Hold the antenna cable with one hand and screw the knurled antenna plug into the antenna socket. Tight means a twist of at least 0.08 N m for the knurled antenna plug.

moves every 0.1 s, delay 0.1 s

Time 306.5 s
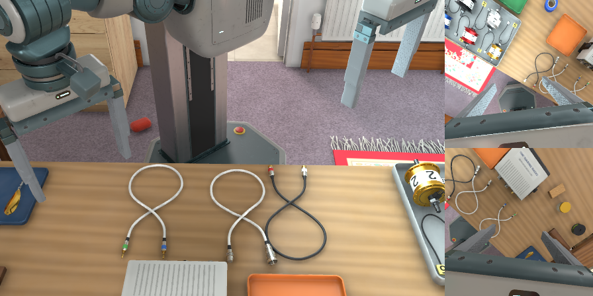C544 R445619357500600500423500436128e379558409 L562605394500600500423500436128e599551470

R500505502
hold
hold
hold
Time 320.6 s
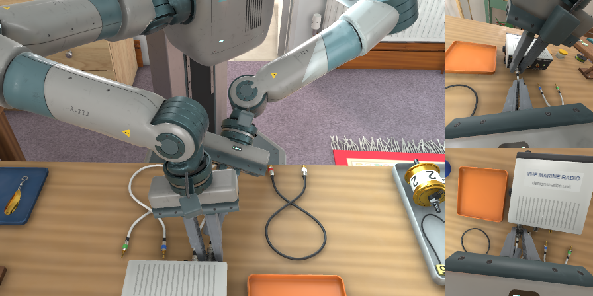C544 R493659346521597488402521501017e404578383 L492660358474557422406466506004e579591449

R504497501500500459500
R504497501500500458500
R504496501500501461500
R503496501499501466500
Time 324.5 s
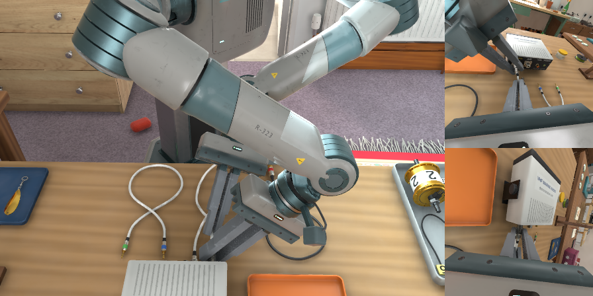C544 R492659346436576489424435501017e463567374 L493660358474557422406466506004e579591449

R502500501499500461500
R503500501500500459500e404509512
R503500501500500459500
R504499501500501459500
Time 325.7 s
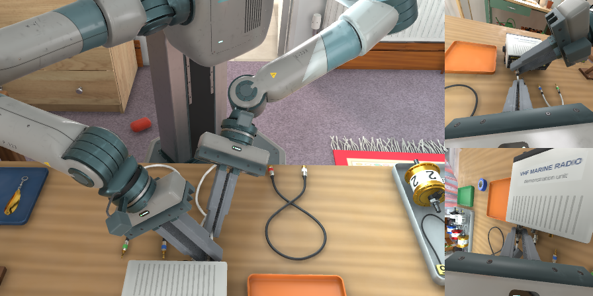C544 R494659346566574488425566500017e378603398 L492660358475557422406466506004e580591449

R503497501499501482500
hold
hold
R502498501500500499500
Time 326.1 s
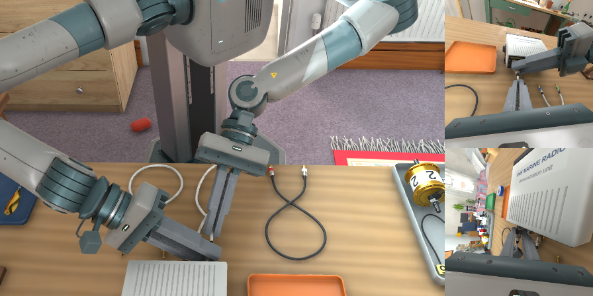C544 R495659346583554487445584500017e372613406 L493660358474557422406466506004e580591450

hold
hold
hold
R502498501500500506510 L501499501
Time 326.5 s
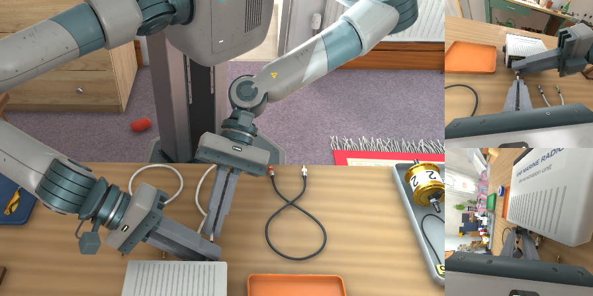C544 R495659346584553487446584501017e371614406 L493660358474557422406466506004e580591450

R502499502500500514509
R501501503501499528500
R498502502501500539500
R496501500500500546500
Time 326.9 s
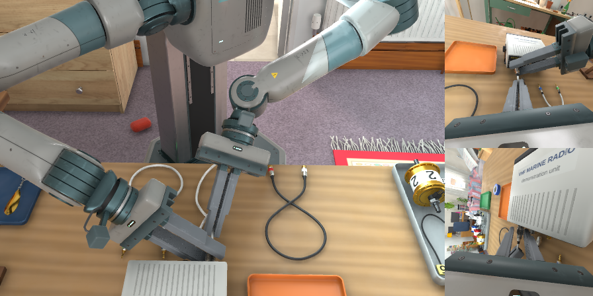C544 R495659346576564487435576500027e374608402 L493660358474557422406466506004e580591450

R495500499500501548500
R495500500500501548500e585419456
R495499501500501548500e598424462
R495499501500500548500e608436468
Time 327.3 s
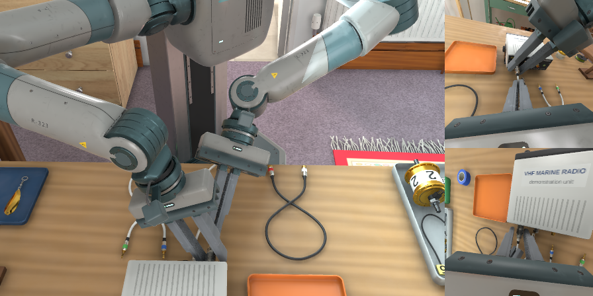C544 R494660346532594488405532501026e396582387 L493660358474557422406466506004e580591449

R496498501500500548500
R496498502500500548500e620466481
R496497502500500548500e622485486 L500499500
R497497502500500544500e610502491
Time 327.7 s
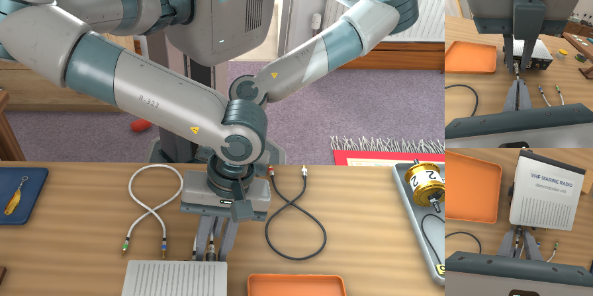C544 R492660346477596488403477501026e433562378 L493660358474557422406466506004e580591449

R498496502500500538500e587519492
R498497502500500526500e554527492
R499498501500500514500 L500499501
hold
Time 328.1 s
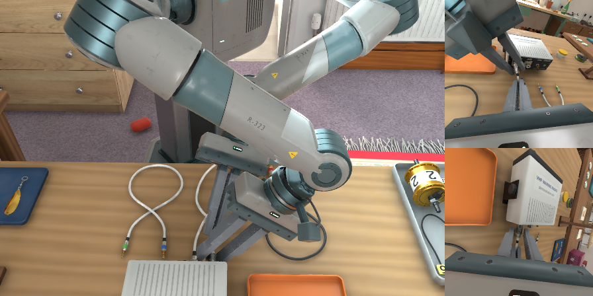C544 R492659346436576489424435501026e464565375 L493660358474557422406466506004e579591449

R500498501
hold
R500499502500500500486
R500499501500500496500
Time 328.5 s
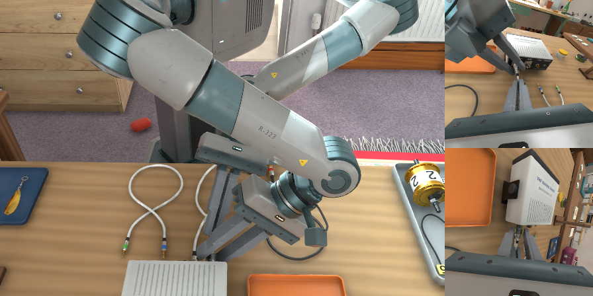C544 R491659346432573489427432501026e466567374 L493660358474557422406466506004e579591449

R500499501500500491500
R501500501500500481500
R501500501500500470500
R502500501499500462500
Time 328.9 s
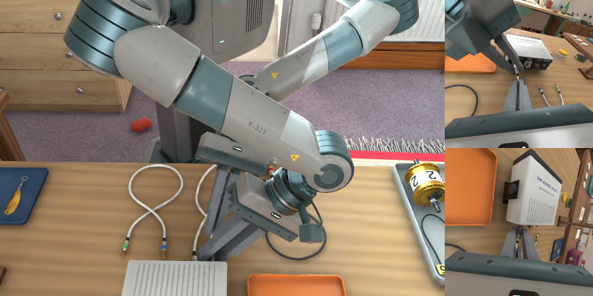C544 R492659346439579489421439501017e460566374 L493660358474557422406466506004e579591449

R502500501499500459500e404506510
R503500501500500459500
R504500501500500459500
R504499501500500459500
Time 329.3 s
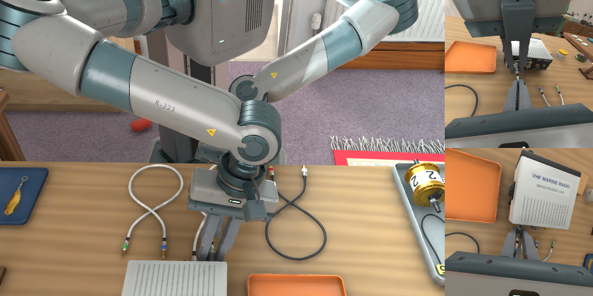C544 R493659346482598488402482501017e427567377 L493660358474557422406466506004e579591449

R504499501500500459500
R504499501500500459500
R504498501500500459500
R505498501500500459500
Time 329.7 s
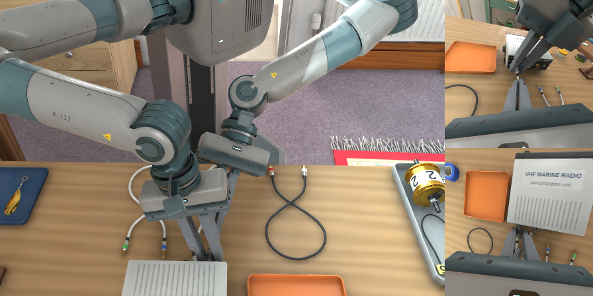C544 R493659346531594487405531501017e395585387 L492660358474557422406466506004e580591449

R505497502500500459500
R504497501499500463500
R504497501499501468500e473540531
R503497501500501478500e485528519
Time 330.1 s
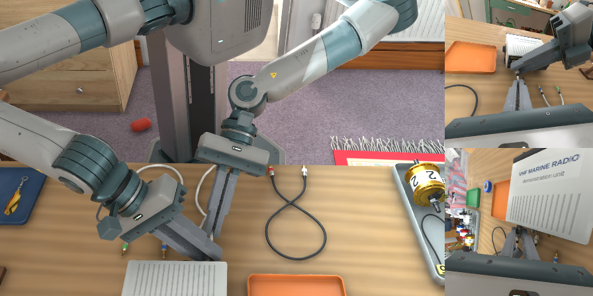C544 R494659346572569488431572500017e376606401 L492660358475557422406466506004e580591449

hold
hold
hold
R503498501
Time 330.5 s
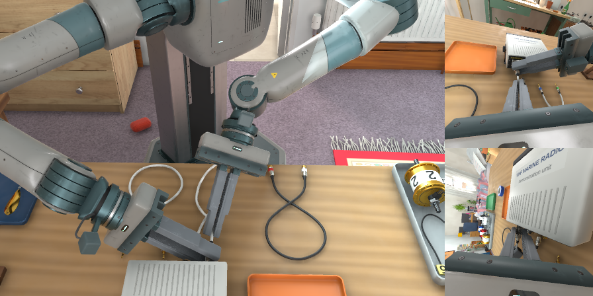C544 R495659346583554487446584501017e371614406 L493660358474557422406466506004e580591450

R503498501499500500510
R502498501500500504509
R502499502500499511500
R500501503501499523500
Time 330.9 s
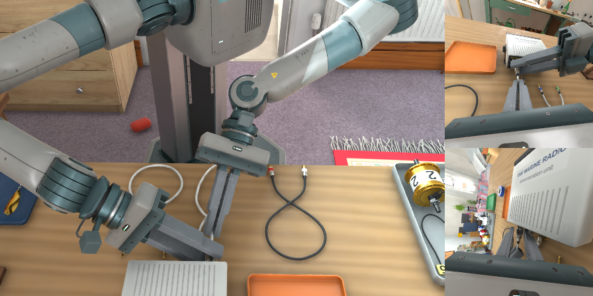C544 R495658346583554487445584501026e372613406 L493660358474557422406466506004e580591450

R498502502500499535500 L501499501
R497501501500500544500
R496500500500501547500
R495500500500501548500e581416455
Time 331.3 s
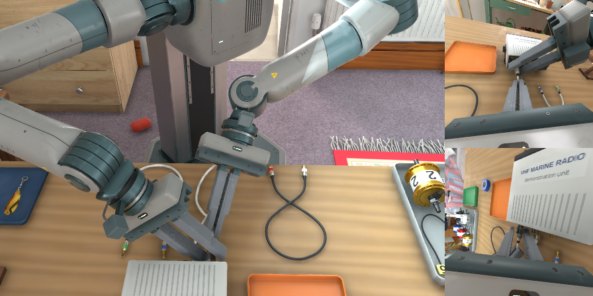C544 R495659346560579488420561500026e381599396 L493660358474557422406466506004e580591450

R495499500500501548500e594421460
R495499501500500548500e606430466 L500499501
R496498501500500548500e615442473
R496498502500500548500e620459479
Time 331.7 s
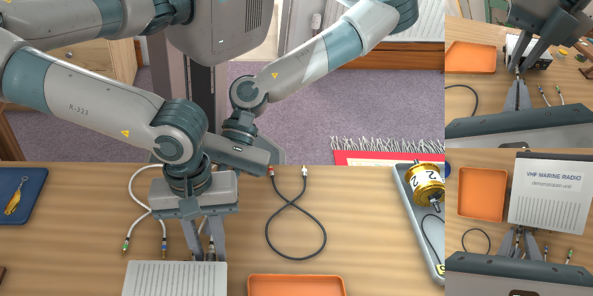C544 R493660346509599488400509501026e410572382 L493660358474557422406466506004e580591449

R496497502500500548500e622480484
R497497502500500546500e616496490
R498497502500500540500e596514492
R499496502500500530500e564526492
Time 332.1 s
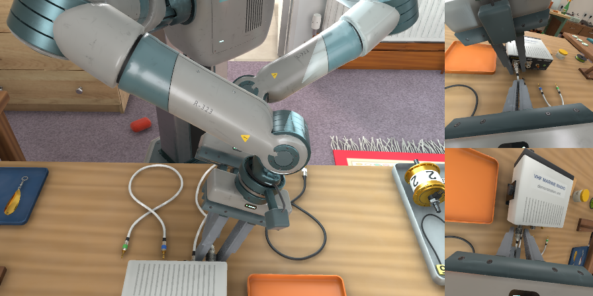C544 R492660346454588489411454501026e450561376 L493660358474557422406466506004e579591449

R499497501500500517500e532524493
R498498501
hold
hold
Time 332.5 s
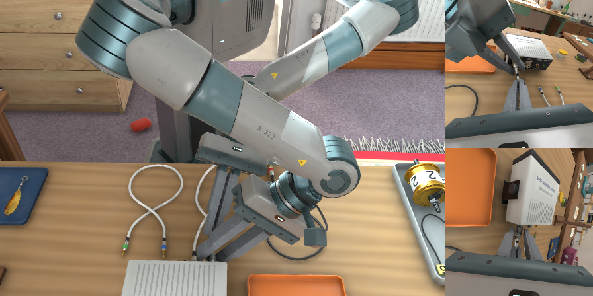C544 R491659346433573489426432501026e465567374 L493660358474557422406466506004e579591449

hold
hold
R501499501500500495486
R501500501500500489500
R502500501499500477500
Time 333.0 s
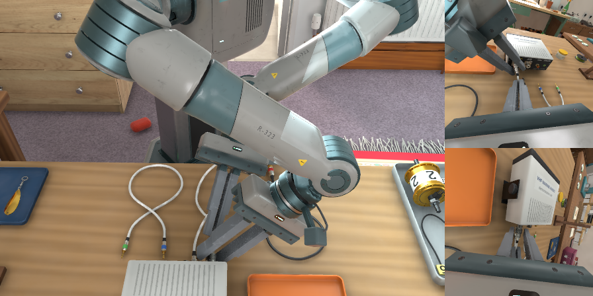C544 R491659346433574489426433501026e465567374 L493660358474557422406466506004e579591449

R502500501499500467500
R502500501499500461500e407501507
R503500501500500459500e403509512
R503500501500500459500
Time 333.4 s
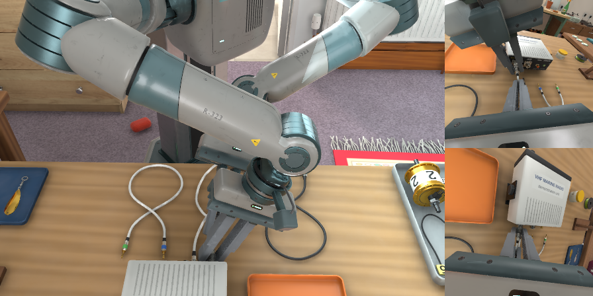C544 R492659346461591488408461501017e442566375 L493660358474557422406466506004e579591449

R504500501500500459500
R504499501500500459500
R504499501500500458500
R504498501500500458500
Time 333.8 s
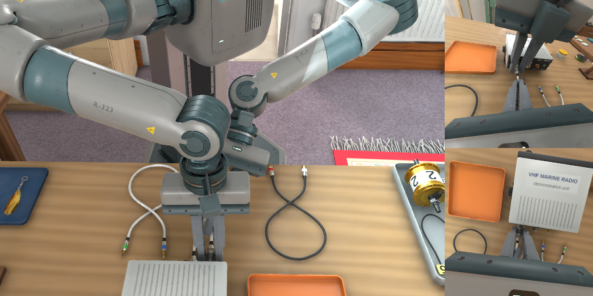C544 R493660346510599488400510501017e408576382 L492660358474557422406466506004e579591449

R504498501500500458500
R505498501500500459500
R505497501500500460500
R504497501499501464500
